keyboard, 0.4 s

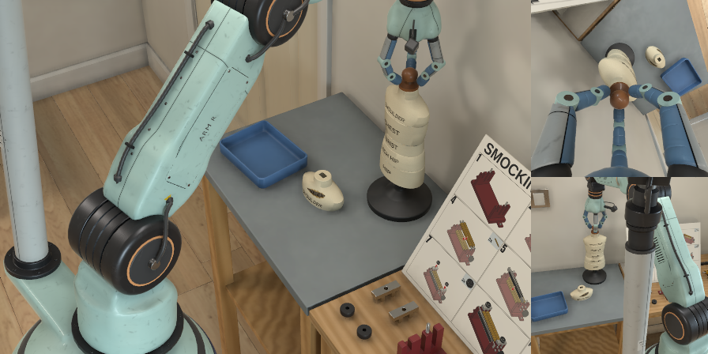R 219 900 1273, 1 100 0, -77 0 64, 32, tips 0 -24 146, 21 12 146, -22 11 147. Base. Camera 1206, -3 67 75, 100 4 0

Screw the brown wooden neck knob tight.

> q23 x21 thumb 0 2 0 index -4 -2 0 middle 2 -1 -1
